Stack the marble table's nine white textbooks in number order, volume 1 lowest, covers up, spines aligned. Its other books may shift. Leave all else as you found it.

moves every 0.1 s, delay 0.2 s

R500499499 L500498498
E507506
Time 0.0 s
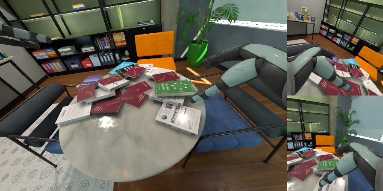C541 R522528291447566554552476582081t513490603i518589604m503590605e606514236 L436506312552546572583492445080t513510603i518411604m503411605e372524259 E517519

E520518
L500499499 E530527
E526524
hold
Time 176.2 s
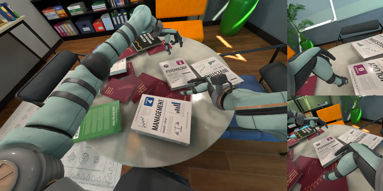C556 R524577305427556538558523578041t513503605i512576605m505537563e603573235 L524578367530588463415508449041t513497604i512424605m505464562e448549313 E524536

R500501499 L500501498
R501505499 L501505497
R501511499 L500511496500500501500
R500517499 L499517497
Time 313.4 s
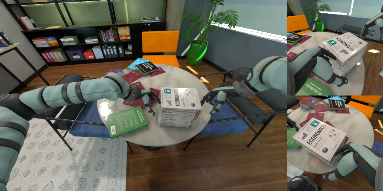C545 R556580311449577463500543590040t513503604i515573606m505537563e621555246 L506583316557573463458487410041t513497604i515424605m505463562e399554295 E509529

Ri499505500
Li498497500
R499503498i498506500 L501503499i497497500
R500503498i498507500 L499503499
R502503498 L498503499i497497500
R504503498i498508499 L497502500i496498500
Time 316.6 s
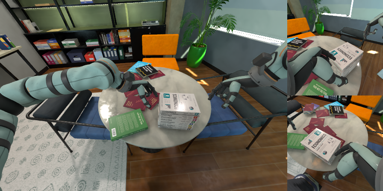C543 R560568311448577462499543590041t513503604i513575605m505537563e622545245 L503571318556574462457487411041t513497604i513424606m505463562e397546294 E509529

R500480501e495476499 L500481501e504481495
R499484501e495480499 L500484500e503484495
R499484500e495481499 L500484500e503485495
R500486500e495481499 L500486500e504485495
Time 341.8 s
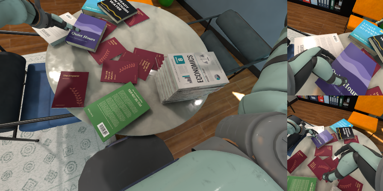C568 R506523327461577449474544586041t513503604i513575605m505537563e587516306 L434584354573561530564453439041t512497604i513423605m505463562e390544257 E476549

L518506493500503500500
L518506493499503500500
L515505494499503499500
L510503497i501500500
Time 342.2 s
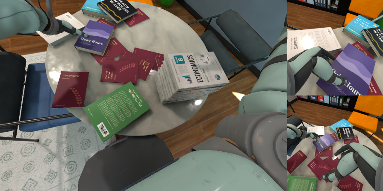C568 R506523327461577449474544586041t513503604i513575605m505537563e587516306 L443586350574561527562453437041t513497604i512424605m505463562e390545256 E476549

L504502499500501500500
hold
L499501500
hold
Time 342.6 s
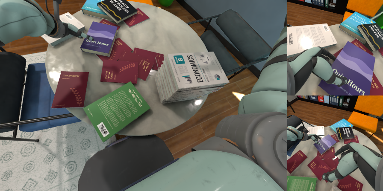C568 R506523327461577449474544586041t513503604i513575605m505537563e587516306 L447587349575561525560453435041t512497604i513424605m505463562e391546257 E476549

L500501501
L503501499
L507501497i500501501
L512501495
L516501494e506494506
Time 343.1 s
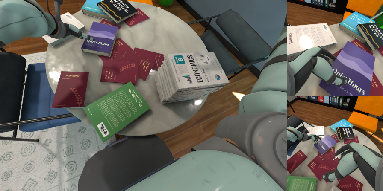C568 R506523327461577449474544586041t513503604i513575605m505537563e587516306 L448587348575561525560453435041t512497604i513424605m505463562e391546257 E476549

L518501493
L518502493
L518501494i499502500
L517501494
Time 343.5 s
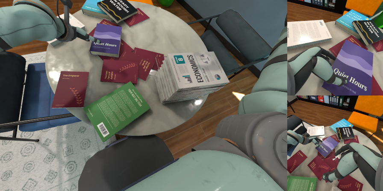C568 R506523327461577449474544586041t513503604i513575605m505537563e587516306 L456587345575561525560453435041t512497604i513424606m505463562e392544258 E476549

L512499495
L505497496
L491491501503501502500i500501499
L477484505506503504500
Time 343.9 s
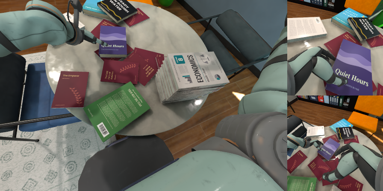C568 R506523327461577449474544586041t513503604i513575605m505537563e587516306 L462586342575561525560453435041t512497604i512424606m505463562e393544260 E476549

L469480508508504507500
L466479511509504508500i500499500
L472483510508503507500
L480488507506502505500
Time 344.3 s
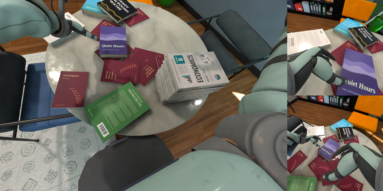C568 R506523327461577449474544586041t513503604i513575605m505537563e587516306 L452579345571565528560465429040t512497604i512426605m505463562e390541256 E476549

L489494504
hold
L498501501
hold
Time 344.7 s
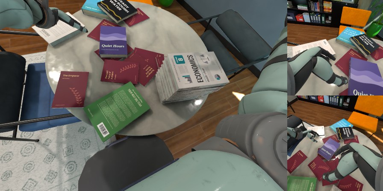C568 R506523327461577449474544586041t513503604i513575605m505537563e587516306 L445574347568567531560474425040t512497604i512425605m505463562e387539254 E476549

L497501501
L490503505502502501500
L481506511504503502500
L470509518506505503500
L462511523508506505500
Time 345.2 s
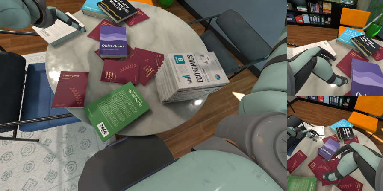C568 R506523327461577449474544586041t513503604i513575605m505537563e587516306 L442575349567567531559476423040t512497604i512425605m505463562e386539253 E476549

L459512525509507505500
L459512525509507505500
L463514521508505504500
L472516517506504503500
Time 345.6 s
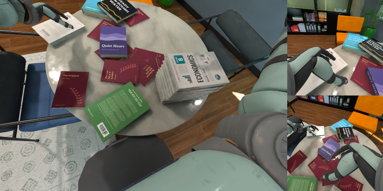C568 R506523327461577449474544586041t513503604i513575605m505537563e587516306 L426579358566568532552490415040t512497604i512425605m505463562e387545253 E476549

L484518510
L493518504501500501500
L497514502
L498510502
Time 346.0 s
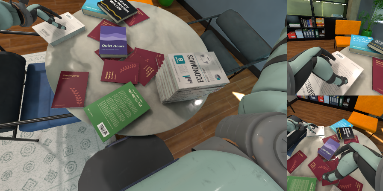C568 R506523327461577449474544586041t513503604i513575605m505537563e587516306 L417586364565568534548497412040t512497604i512425605m505463562e390553255 E476549

L498508501
L499509501
Li499499500
L499508502499501500500
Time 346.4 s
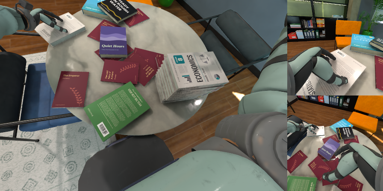C568 R506523327461577449474544586041t513503604i513575605m505537563e587517307 L416588365565568535549499413040t513497604i514425605m505463562e391555256 E476549

hold
Li497499500
Lt497500500
L500507499e499494501
L501507496498502500500t496500500i496499500
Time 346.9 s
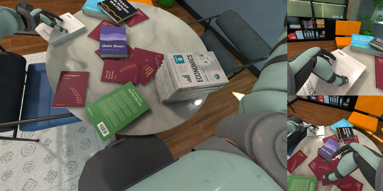C568 R506523327461577449474544586041t513503604i513575605m505537563e587517307 L416588365565568535548500412040t515497604i514425605m505463562e391556256 E476549

L501507491498503500500
L502507486498504500500t495502500i496503500
L502507484498505500500t495503500i496505500
L502508484498505499500t497497500i498507501
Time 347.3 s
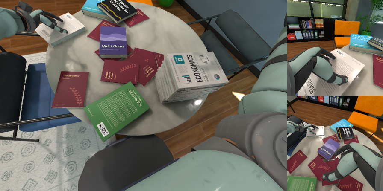C568 R506523327461577449474544586041t513503604i513575605m505537563e587517307 L417588362565568534546500411040t515495605i514420605m505463562e389555254 E476549

L503508484498505499500t499489500i500514501m500500498
L504508483498506500500t499480498i500522500m500500497
L506507482498507500500t500474496i501530498
L507507483498507500500t499485498i500523497m500500497
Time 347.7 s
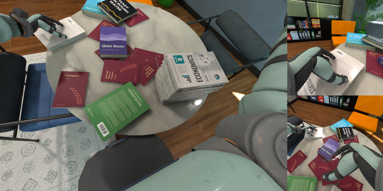C568 R506523327461577449474544586041t513503604i513575605m505537563e587517307 L418589355567568530541500409039t515494605i514421605m505463562e384555249 E476549

L505507486498506500500t499501500i499508498
L504507491t498518502i498487500m500500503
L502506495498502499500t497527501i497477500
Lt496529500i496474500
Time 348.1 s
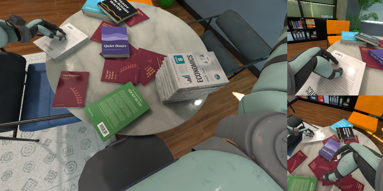C568 R506523327461577449474544586041t513503604i513575605m505537563e587517307 L421589348569568524532500405006t516473603i515445604m505463558e381556244 E476549

L500507501t495524498i496476499
Lt496515497i496481497
Li496489497
L498507501t497502499i496494498
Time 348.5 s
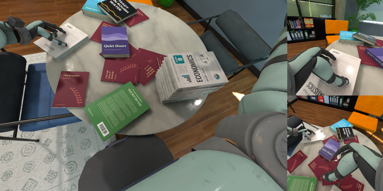C568 R506523327461577449474544586041t513503604i513575605m505537563e587517307 L422589346570568523531499405047t514502604i514422605m505463562e380556243 E476549

L496506499498501500500t497499500i496499499
L494505497498502500500t499493502i495504501
L491506494498503500500t499492501i496507501
L491506491499505500500t499491501i496510502
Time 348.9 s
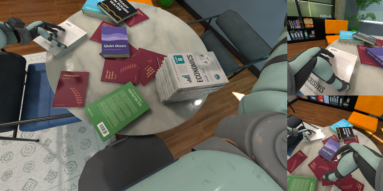C568 R506523327461577449474544586041t513503604i513575605m505537563e587517307 L421589346570568522530499405058t512508602i514412603m505463562e380556243 E476549

L494505490499508500500t498490501i496513503
L497506489498510500500t498491501i497515503
L500506488498511500500t498492500i497517502
L502506488498513500500t498493500i498518502
